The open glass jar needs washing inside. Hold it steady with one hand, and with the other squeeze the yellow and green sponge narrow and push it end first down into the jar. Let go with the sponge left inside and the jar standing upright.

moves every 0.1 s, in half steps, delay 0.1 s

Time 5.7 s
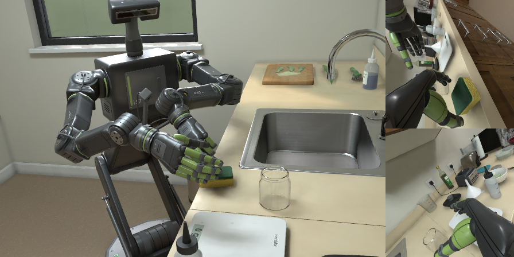C522 R504603458592534518519500402096t515488623i521606624m504606625r487607622l472604602e402616522 L504628497564576495501505600085t515503624i524403626m506404625r490460566l479461560e525601581

L506530502
L505524504
L502512504
hold
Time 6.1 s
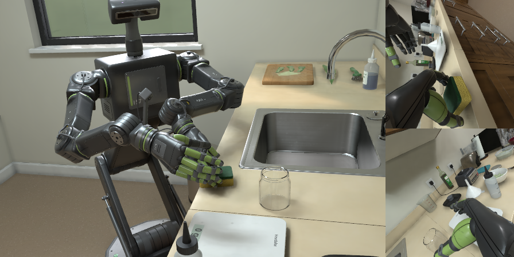C522 R504603458592534518519500402096t515488623i521606624m504606625r487607622l472604602e402616522 L506635497564576496501505600085t515503624i524403626m506404625r490460566l479461560e526604582

hold
Lt500493500i500505500m501506500
Lt500487500i500511500m501512500
Lt500487500i500511500m500512500
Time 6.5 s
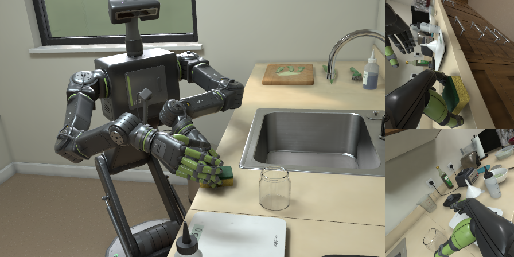C522 R504603458592534518519500402096t515488623i521606624m504606625r487607622l472604602e402616522 L506636497564576495501506600078t515500624i524406626m506407625r490460566l479461560e526605582

Lt500488500i500510500m500512500
Lt500488500i500511500m500512500
Lt500489500i500511500m500512500
Lt500490500i500511500m500512500
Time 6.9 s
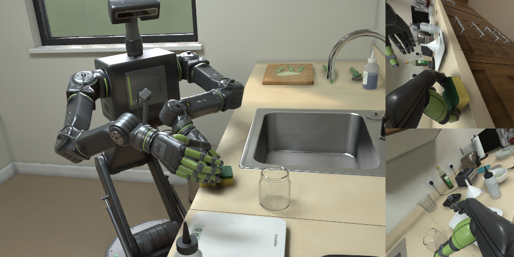C522 R504603458592534518519500402096t515488623i521606624m504606625r487607622l472604602e402616522 L506636497564576495501506600054t515488624i524419626m507420626r490460566l479461560e526605582

Lt500503500i500513500m500513500
Li500513499m500509499
Lt501489499i499506499m499505498r500500499l500500499
Lt502474497i499507497m499507496r500500497l501500497
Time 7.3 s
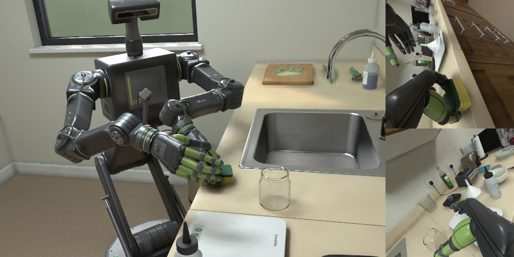C522 R504603458592534518519500402096t515488623i521606624m504606625r487607622l472604602e402616522 L506635497564576495501506600048t514493624i524430626m507430626r490460566l479461560e526605582

Lt502466494i499509497m499510495
Lt502470494i499512497m500512496r500500497
Lt502476494i499512498m500512497r500500497l501500497
Lt502479494i499512497m500512497
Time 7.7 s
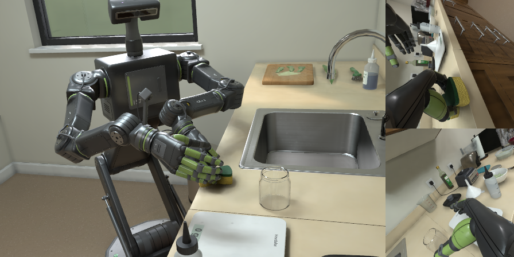C522 R504603458592534518519500402096t515488623i521606624m504606625r487607622l472604602e402616522 L506636497564576495501506600027t516474623i523432625m506433624r490460563l479461557e526605582

Lt502479494i499512497m499512497r500500497
Li499512497m499512496r500499497l500500498
L502492501t501479494l500500498
L503468500t502478493i499512497m500512496r500499498l500499498
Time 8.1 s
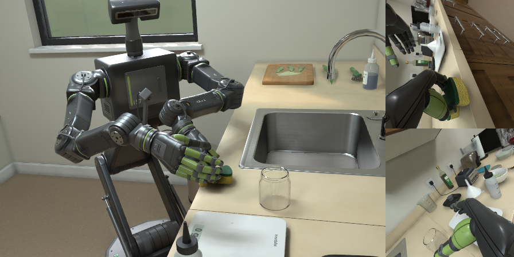C522 R504603458592534518519500402096t515488623i521606624m504606625r487607622l472604602e402616522 L506635497564576495501506600022t516473623i523436624m506437624r490460559l479461554e526605582

L507444498498500503500r500499498
L514434495491498513500t502479493l500499499
L520434493483494523500t501481495m499510497r500499499l500499499
L526438489480492527500t501483496i498509498m499509497r499499499
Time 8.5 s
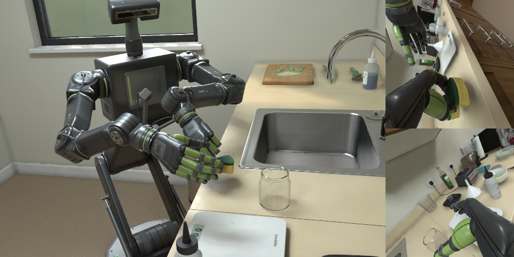C522 R504603458592534518519500402096t515488623i521606624m504606625r487607622l472604602e402616522 L507626496561579494500508600020t516472623i524437625m506438624r490459557l479460552e527601582

L531444485479492529500t501485496i499508498l500499499
L535450483477492531500t501487497i499507499m500508498r499499499e523492512
L536452482477492528500t501490498i500506499m500506499r500499499e524492515
Re509504502 L538456478477492528500t500492499i499505499m500505499
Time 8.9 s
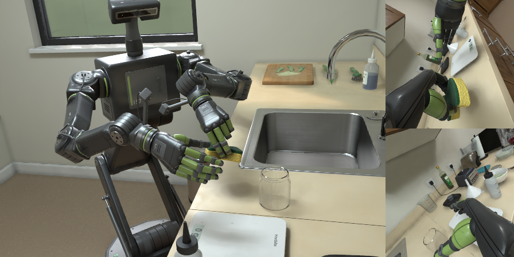C522 R504603458592534518519500402096t515488623i521606624m504606625r487607622l472604602e402616522 L513613491541589482489525596023t515475624i524436626m506437626r490458556l478458551e532599585

L539462477479492529500t500492499r500500501l500500501
L543466475479492529500t500492499i499505499m500505498r500500502l501501502
L543468475477492528500t500492498i500504499m500504498r500501503l501501503
L545474476477492528500r500501504l501501503
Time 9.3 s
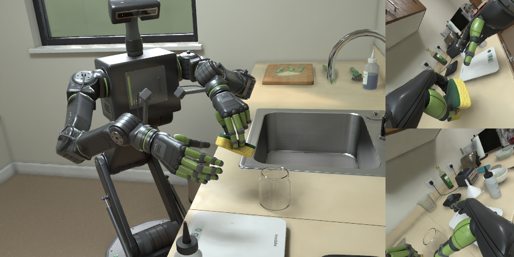C522 R504603458592534518519500402096t515488623i521606624m504606625r487607622l472604602e402617522 L521605485522592469477536590029t515480625i524435626m506437626r490458557l478459552e536599587

L545476476476492529500t501491499m500504499r500501504l500501503
L543480475477492531500t501489499m500505499l500501503
L542484476479492529500t501484497i499508498m499508497l500500501
L541488478477492528500t501480496i499509497m499509496r500499498l501499498
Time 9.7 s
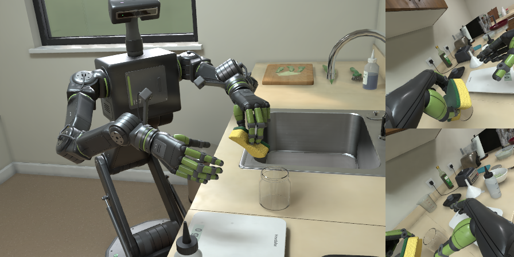C522 R504603458592534518519500402096t515488623i521606624m504606625r487607622l472604602e402617522 L530601478504589455463543582032t514482625i524434626m507435627r490459562l478460556e538601589

R502500504 L539494477477492528500t501482497i499509498m499509497
R518512506 L537498480477492528500r500500497
R536530509 L533500482477492528500t502484497r500499497l500499498
R552546514 L532506484479492529500t501485497i499507498m500507497
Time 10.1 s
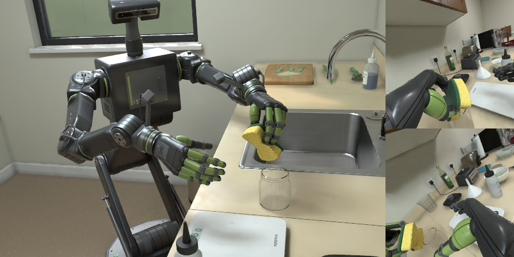C522 R506605459592534518519500402096t515488623i521606624m504606625r487607622l472604602e403617522 L538600472488579440449547572027t514478625i524436626m506437626r490458559l479459554e538605589

R561556515 L528508486479492529500t501488498i499506499m500506498r500499498l500499498
R564560515 L522512491477492528500t501490498i499505498m500505498l500500499e500526507
R559558514 L516514495478494526500t501491499i499504499m500504499r500501501l500501501e498528506
R546548512 L511518498483494523500t501491499i499504499r500501503l501501502e494530505
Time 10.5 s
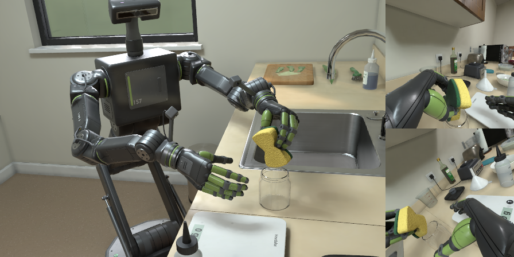C522 R519618461592534518519500402096t515488623i521606624m504606625r487607622l472604602e413621525 L543602468476565428435545561028t514480625i524436626m506437626r490457557l478458552e538610590

R530534510 L504518501488496516500r500501504l501501503
R515518506 L499510502494498508500l501501503
Lt501490499m499504498r500501502
Li500505499r500501502l500501502
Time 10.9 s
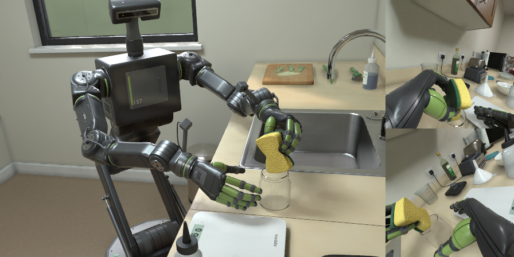C522 R526625462592534518519500402096t515488623i521606624m504606625r487607622l472604602e419623527 L544605467472557423429542557031t515482625i524434626m507436627r490459561l479460555e537616591

Lt501490499
Lm500505498r500500502
R498498503 Lt501488498r500500501
R508500506 Lr499500500
R526506509 Lr500500499
